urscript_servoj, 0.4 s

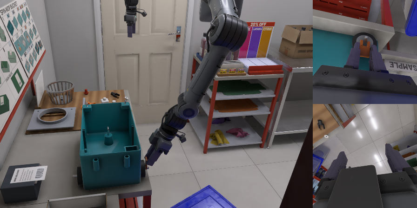R joints 101 49 -118 95 -70 6 136, 501 -329 344, 0 0 -100, 0 -100 0, 94. L joints -32 78 -38 91 9 -16 96, 239 584 79, 44 16 -88, -33 94 0, 25. Torso joints 707. Base. Camera 133 1425 795, 9 -87 -48, -99 -13 4
servoj([1.7707, 0.8576, -2.0616, 1.6660, -1.2225, 0.0983, 2.3653]) # right
rq_move(0) # right
servoj([-0.5505, 1.3532, -0.6691, 1.5864, 0.1513, -0.2831, 1.6808]) # left
rq_move(187) # left
set_torso([0.707])
set_base([0.000, 0.000, 0.0000])

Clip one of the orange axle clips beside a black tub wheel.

servoj([-0.5272, 1.3127, -0.6711, 1.5501, 0.1377, -0.2719, 1.6527]) # left
rq_move(220) # left
set_base([0.000, 0.000, -0.0003])
